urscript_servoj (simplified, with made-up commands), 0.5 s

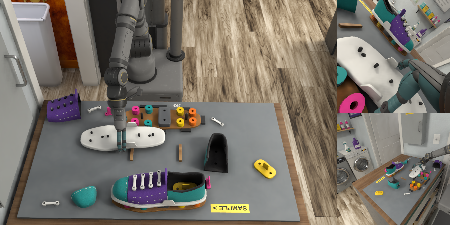R joints -10 4 -19 119 24 22 -29, 491 -32 894, 0 2 -100, 100 3 0, 81, tips 13 -24 95, 18 102 96, 3 103 97. Torso joints 441. Base. Camera 1359 125 1997, -67 0 -75, -1 100 1
servoj([-0.1674, 0.0661, -0.3356, 2.0824, 0.4103, 0.3901, -0.5117])
rq_move(0)
set_thumb([0.013, -0.024, 0.095])
set_index([0.018, 0.102, 0.096])
set_middle([0.003, 0.103, 0.097])
set_torso([0.441])
set_base([0.000, 0.000, 0.0000])

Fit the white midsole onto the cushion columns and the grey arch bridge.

servoj([-0.1632, 0.0733, -0.3321, 2.0904, 0.4314, 0.3762, -0.5320])
set_thumb([0.013, -0.019, 0.098])
set_index([0.018, 0.097, 0.099])
set_middle([0.003, 0.098, 0.100])
set_base([0.000, 0.000, 0.0001])
